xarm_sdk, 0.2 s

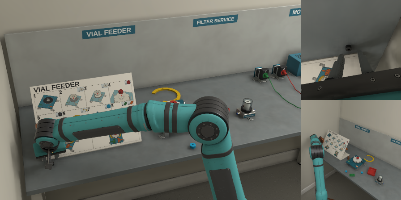R 774 267 34, 40 -24 -88, 50 87 0, 34. Camera -206 934 1012, 51 -68 -53, -79 -61 2
arm.set_servo_cartesian([774.0, 266.9, 33.7, -179.8, 27.8, 150.1])
arm.set_gripper_position(261)

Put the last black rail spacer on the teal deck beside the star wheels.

arm.set_servo_cartesian([773.6, 265.1, 32.9, -179.8, 27.7, 150.1])
